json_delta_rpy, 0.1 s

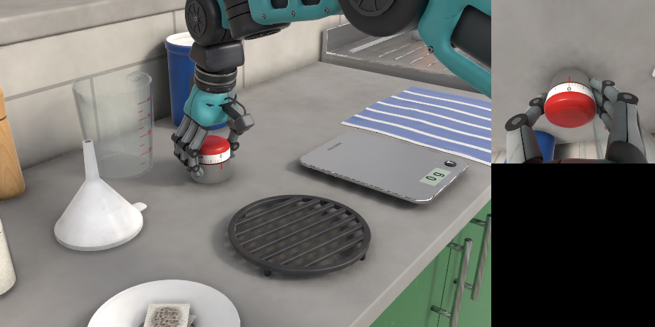R 401 -586 35, 10 -15 -98, 84 55 0, 59, tips 0 -41 122, 19 30 124, 0 33 124, -19 30 124. Camera 402 214 404, -7 -90 -43, -100 8 -1

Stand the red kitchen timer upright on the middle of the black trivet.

{"arm": {"grip": 0.59, "thumb": {"thumb_x": 0.0, "thumb_y": -4.5, "thumb_z": -0.5}}}
